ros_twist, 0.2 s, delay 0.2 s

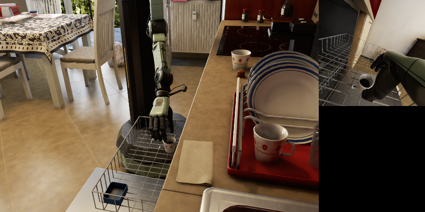R 589 -253 637, 33 -1 -94, 58 -79 21, 78, tips 19 8 149, 27 105 150, 5 105 150, -16 105 146. Camera 1501 -778 1354, -77 42 -48, 50 87 -5

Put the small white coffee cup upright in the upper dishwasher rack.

twist: {linear: {x: -0.023, y: 0.001, z: 0.144}, angular: {x: 0.00, y: 0.00, z: 0.00}}
gripper: {position: 0.078}
thumb: {thumb_x: 0.000, thumb_y: 0.000, thumb_z: 0.000}
index: {index_x: 0.000, index_y: 0.000, index_z: 0.000}
middle: {middle_x: 0.000, middle_y: 0.000, middle_z: 0.000}
ring: {ring_x: 0.000, ring_y: 0.000, ring_z: 0.000}
